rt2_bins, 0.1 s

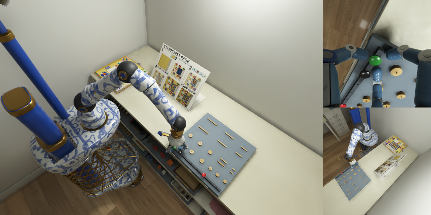R 301 -448 28, -1 0 -100, 100 -1 -1, 35, tips 0 -26 133, 22 13 133, -22 13 133. Base. Camera -66 -723 983, 42 45 -79, 72 -69 0

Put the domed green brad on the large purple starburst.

0 128 128 128 128 128 128 201 128 132 128 125 126 128 130 126 128 128 128 128
